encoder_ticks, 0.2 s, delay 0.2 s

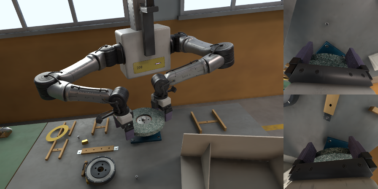R joints 86 60 -96 122 83 -83 -40, 431 -274 84, 0 -1 -100, -98 -21 0, 94. L joints 93 7 -104 107 90 -77 22, 386 -65 82, -1 2 -100, 98 21 -1, 94. Torso joints 284. Base. Camera 1073 -371 627, -83 26 -49, 34 94 -9
3026,2730,950,3433,2987,1100,1599,94,3104,2125,868,3270,3067,1170,2304,94,284,0,0,2048

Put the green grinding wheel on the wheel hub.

3012,2719,948,3432,2979,1116,1607,94,3093,2114,863,3256,3051,1181,2304,94,284,0,0,2048
